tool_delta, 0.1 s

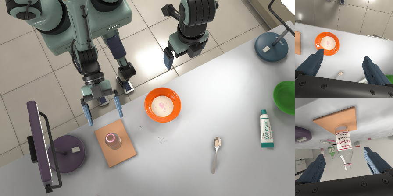R -137 818 195, 26 46 -85, 96 0 29, 94. L 112 673 350, 0 100 0, 88 0 48, 94. Camera 1689, 1 95 31, 100 -1 0

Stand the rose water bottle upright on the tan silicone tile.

R499500491500500500500 L500500500
